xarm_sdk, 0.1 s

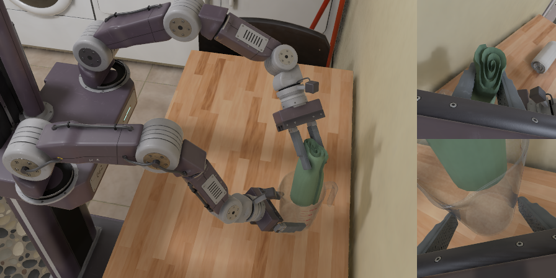R 643 -8 52, 62 49 -62, 62 -79 0, 102. L 676 -1 272, 45 -65 -61, -82 -57 0, 32. Camera 590 -735 1160, -15 64 -75, 98 22 -1
right.set_servo_cartesian([642.6, -8.2, 52.2, -179.7, -51.9, 37.9])
right.set_gripper_position(787)
left.set_servo_cartesian([675.6, -1.2, 271.9, 179.8, -52.7, -55.1])
left.set_gripper_position(245)

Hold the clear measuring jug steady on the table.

right.set_servo_cartesian([642.8, -8.2, 52.2, -179.9, -52.0, 38.1])
right.set_gripper_position(719)
left.set_servo_cartesian([674.9, -0.5, 225.8, 179.7, -53.0, -54.9])
left.set_gripper_position(217)
